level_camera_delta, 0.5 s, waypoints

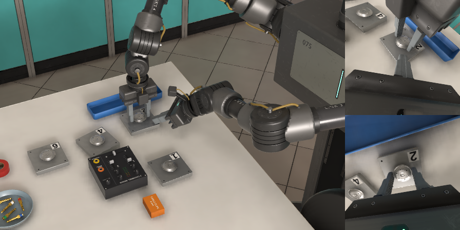R -100 1198 1425, 0 100 0, 90 0 44, 47. L -41 1201 1407, -76 60 27, 33 0 94, 0. Camera 1230, 0 64 77, 100 -1 0

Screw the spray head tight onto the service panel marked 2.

R498502500500630500495 L499510499498500497501
